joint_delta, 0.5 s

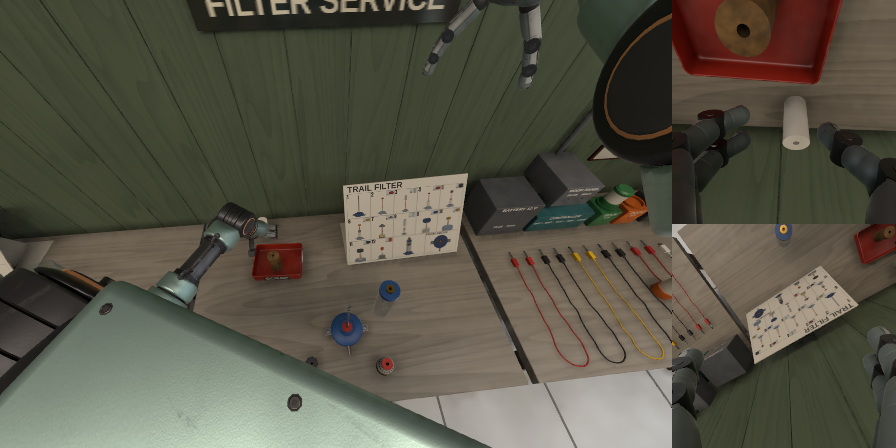R joints 111 -20 5 8 -115 -68, 622 -19 670, 0 0 -100, 0 100 0, 126, tips 0 -75 146, 12 74 147, -12 74 147. L joints -6 30 95 18 -67 -59, 477 439 136, 38 17 -91, -43 90 -1, 53, tips 0 36 145, 12 -35 146, -12 -35 146. Torso joints 894. Base. Camera 121 29 865, 54 21 -81, 37 -93 0

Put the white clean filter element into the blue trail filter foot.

R504500494501502500500 L676481243505572418501t500499500i500500500m500500500 B500500500
